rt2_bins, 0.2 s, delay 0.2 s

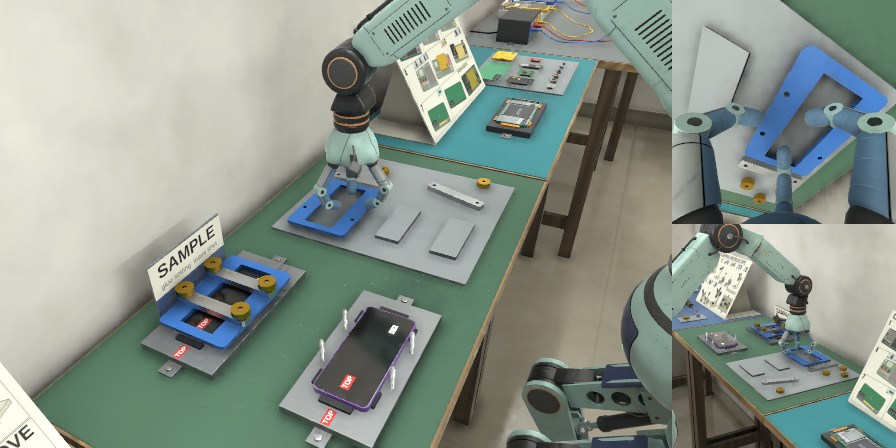R 521 51 33, 0 0 -100, 100 0 0, 51, tips 0 -33 134, 29 17 134, -29 17 134. Base. Camera 137 805 554, 40 -73 -56, -88 -47 -2

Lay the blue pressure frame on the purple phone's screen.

0 128 128 120 128 128 128 163 128 128 128 128 128 128 128 128 128 128 128 128
